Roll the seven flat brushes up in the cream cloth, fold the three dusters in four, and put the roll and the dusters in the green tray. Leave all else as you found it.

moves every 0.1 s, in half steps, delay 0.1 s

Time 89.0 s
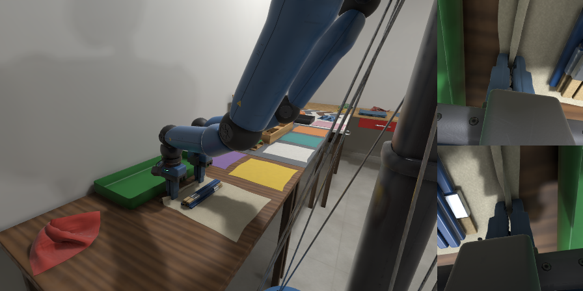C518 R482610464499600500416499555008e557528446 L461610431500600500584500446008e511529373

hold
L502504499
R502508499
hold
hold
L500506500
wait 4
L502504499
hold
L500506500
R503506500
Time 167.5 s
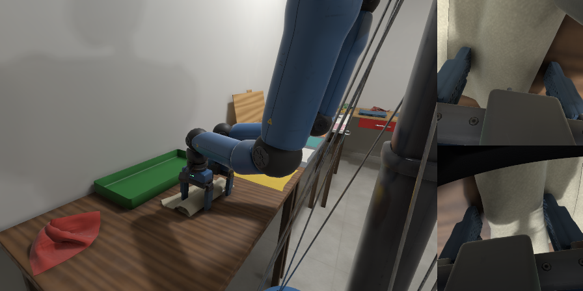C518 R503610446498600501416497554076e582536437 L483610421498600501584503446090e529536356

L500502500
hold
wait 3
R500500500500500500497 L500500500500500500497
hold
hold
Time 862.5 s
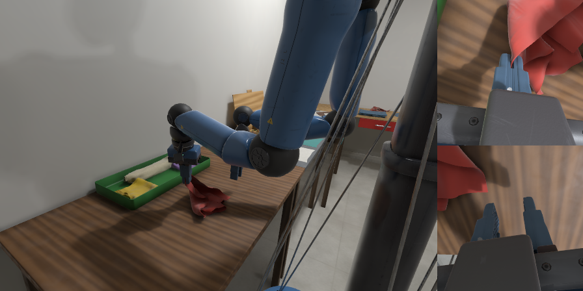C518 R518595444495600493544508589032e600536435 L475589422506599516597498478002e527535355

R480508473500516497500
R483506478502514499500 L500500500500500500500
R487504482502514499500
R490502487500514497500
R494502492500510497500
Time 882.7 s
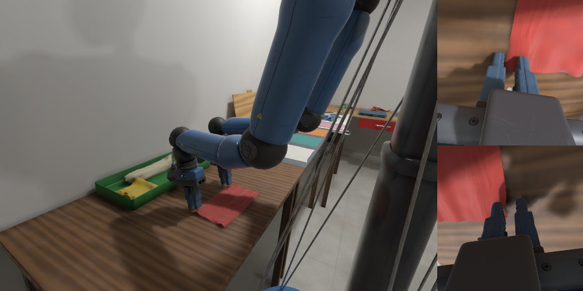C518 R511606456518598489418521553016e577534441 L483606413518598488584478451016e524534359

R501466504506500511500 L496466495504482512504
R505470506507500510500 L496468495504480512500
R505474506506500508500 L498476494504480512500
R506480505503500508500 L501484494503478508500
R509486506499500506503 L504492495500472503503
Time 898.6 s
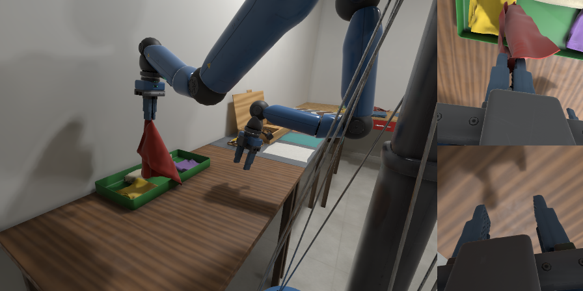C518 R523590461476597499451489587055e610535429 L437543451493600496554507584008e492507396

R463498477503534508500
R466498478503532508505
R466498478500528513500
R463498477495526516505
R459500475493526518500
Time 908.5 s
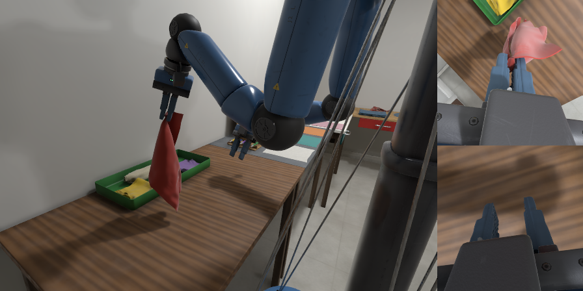C518 R519583467464583457419496559034e596522435 L462532407472595517596527506008e527521354

R501500502498490504500 L517506450493528508500
L521506447492528503500
L521508444490528503500
L521508444490526503500
L521506447491526504500
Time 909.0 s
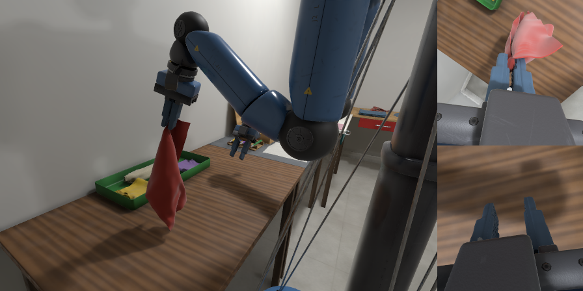C518 R520583467465582454416494554034e594522437 L467534391473595518592531475008e540522343

L520506450491526504500
L517506455492524503500
L514504462491522502500
L510502473491520502500
L507502482494516502500
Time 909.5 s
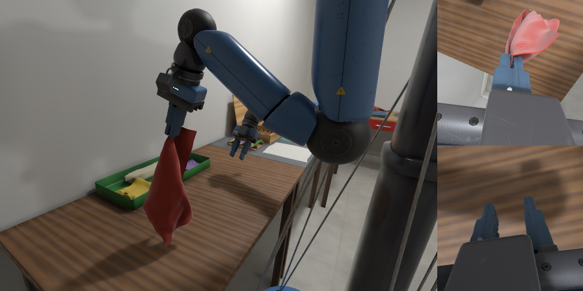C518 R520583467465582454416494554034e594522437 L471536380474595517583531454003e548521340

hold
L500500497498504501500
L500500500500502500500
hold
hold
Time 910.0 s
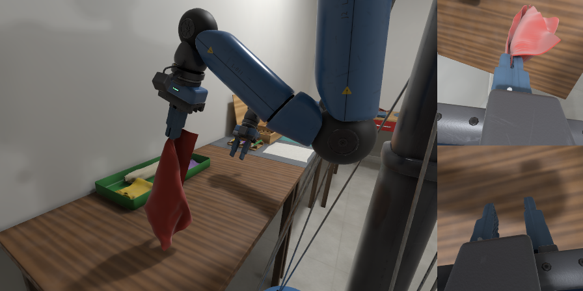C518 R520583467465582454416495554034e594522437 L472536379474595517580531449003e550520339

hold
hold
hold
hold
hold
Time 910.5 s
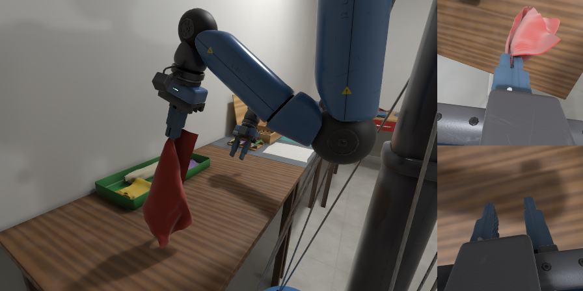C518 R520583467465582454416495554034e594522437 L472536379474595517580531449003e550520339

hold
hold
hold
hold
hold
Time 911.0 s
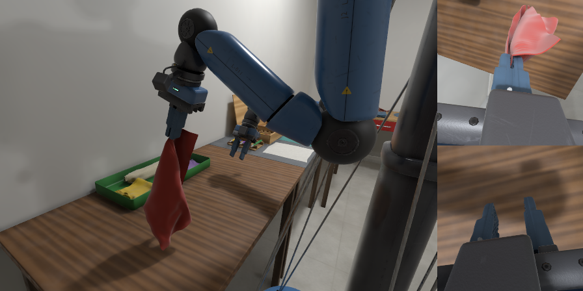C518 R520583467465582454416495554034e594522437 L472536379474595517580531449003e550520339

hold
hold
hold
hold
hold
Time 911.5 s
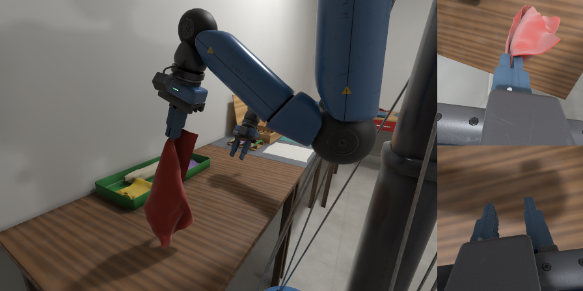C518 R520583467465582454416495554034e594522437 L472536379474595517580531449003e550520339

hold
hold
hold
hold
hold
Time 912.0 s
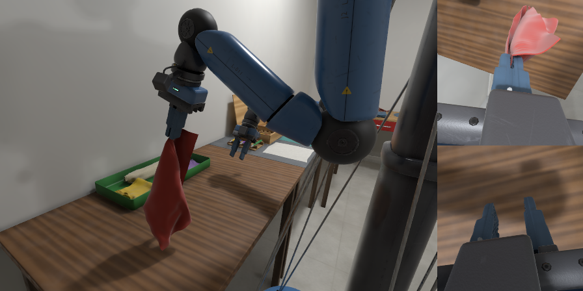C518 R520583467465582454416495554034e594522437 L472536379474595517580531449003e550520339

hold
hold
hold
hold
hold
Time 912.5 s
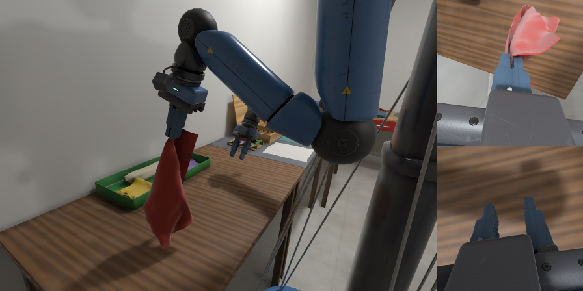C518 R520583467465582454416495554034e594522437 L472536379474595517580531449003e550520339

hold
hold
L499498498502492499500
L498498497503484498500
L496500495505480496500
L498500494506476495500
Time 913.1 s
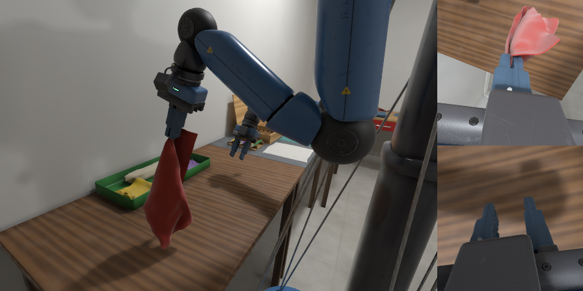C518 R520583467465582454416495554034e594522437 L472536378474595516584531456003e549521339

L497500492506474495500
L493500490508472497500
L493500490509472496500
L494500489508470494500
L494500489508468494500
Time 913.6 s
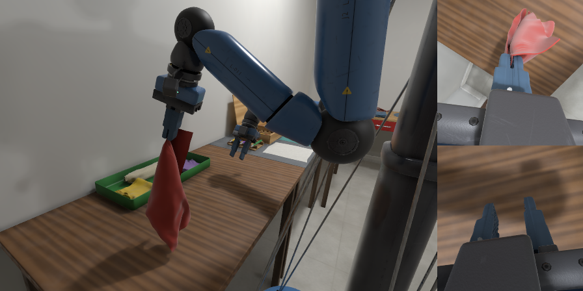C518 R520583467465582454416495554034e594522437 L470536376474595517593529478003e550521340

L496500491508468494500
L494500492508468494500
L495498494509470496500
L496498495509470496500
L499500496508470494500
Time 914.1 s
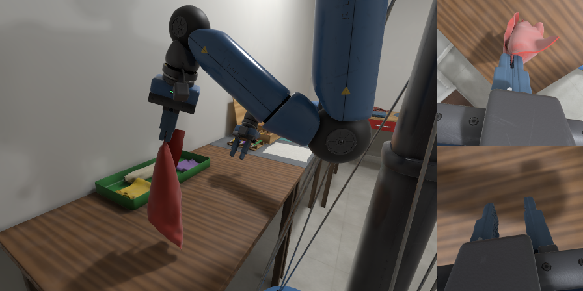C518 R520583467465582454416495554034e594522437 L469536374474595517596525509003e549521341

L500500497506468495500
L500500500508466497500
L500500500508466497500
L500500500506466495500
L501502502506464495500
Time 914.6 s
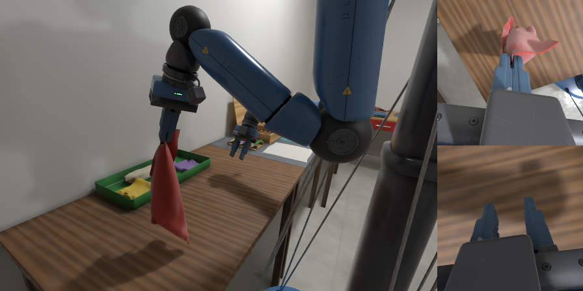C518 R520583467465582454416495554034e594522437 L469536373473595515589519541003e549521341

L501502502508464497500
L501502502508464497500
L501502502506466495500
L501502502505468496500
L501502502506468498500
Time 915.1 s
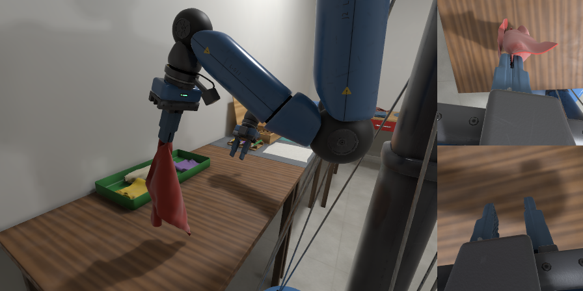C518 R520583467465582454416495554034e594522437 L469537374472595512569511571003e549521340

L502502503508470497500
L504504505505474496500
R501500502502498499500 L508506511499484498500
R502500506506496498500 L516510518493494498500
R503500510508494497500 L524516529492498496500
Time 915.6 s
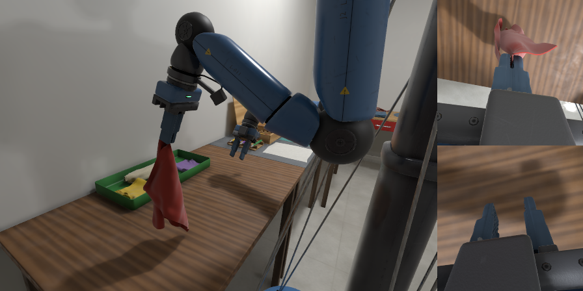C518 R520583467466582454416495553034e594522437 L470538375472596509552508585003e549521339

R502502516509492498500 L530520540493498498500
R503502520509492498500 L532524543492500499500
R504502525510492497500 L532526543492500499500
R505502526510492497500 L532528543495498496500
R505504526510492497500 L531530542495500494500
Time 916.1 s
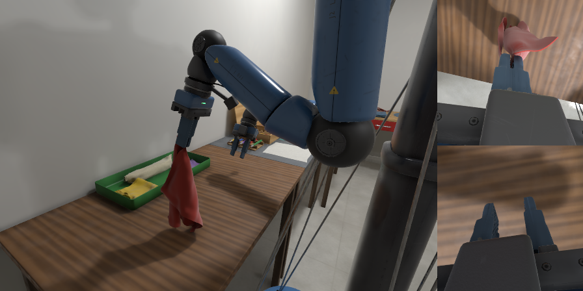C518 R521584473471587460412492546034e592522439 L479545387474597500551514585003e546521336

R504504529512490499500 L528534541494500492500
R504502532513490498500 L528538541494500492500
R504502532512490496500 L529540543494500492500
R506504531512490496500 L531542542492500493500
R506502531513490498500 L531542542494500495500
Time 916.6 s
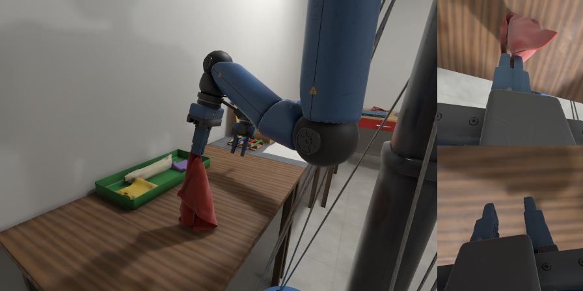C518 R522585481477592467407490537034e589521442 L487555398480598493551516584003e540521339

R504502529512492499500 L530542540495500494500
R503502528510492497500 L527540540495500494500
R504502525510492497500 L525540541495500494500
R503500520510492497500 L524542539496500495500
R502502519509492498500 L524542539495500496500
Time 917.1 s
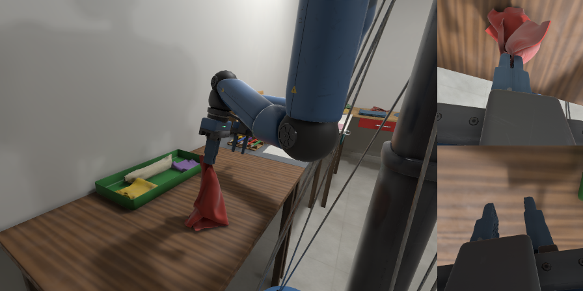C518 R523585488481595475405489528034e587521444 L495567409485598487552519583003e536522346

R500500513507494500500 L524542539495500496500
R500500507506496498500 L525542536496500495500
R502500503 L523540535498500497500
L522540536498500497500
L523542538
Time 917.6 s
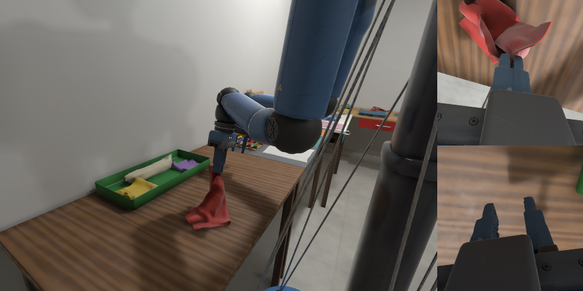C518 R523586491484597480403489523034e587521445 L501579420488598483553521582003e533521355

L526544538
L524544539
L523542538
L520534530
L514522519
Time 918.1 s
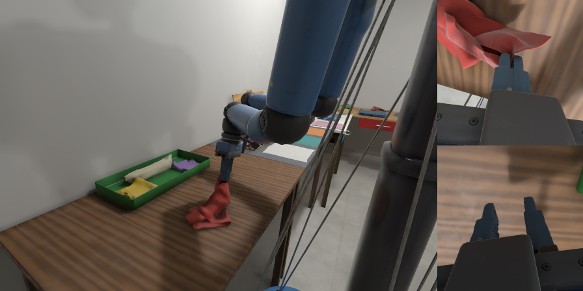C518 R523586491484597480403489523034e587521445 L508591430489598482553521582003e532520364

L506510508
L501502502
hold
hold
hold
